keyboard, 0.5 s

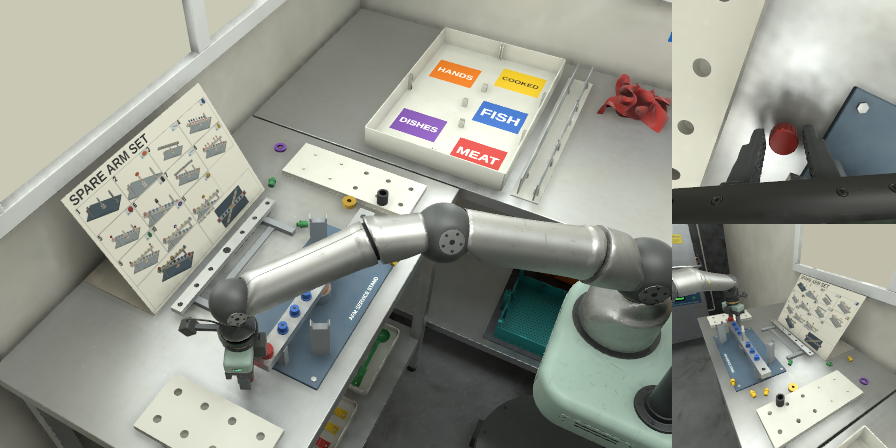R -164 1073 621, 0 100 0, -2 0 100, 36. Camera 1089, 0 73 68, 100 0 0

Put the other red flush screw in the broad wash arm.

> r9 s4 x36
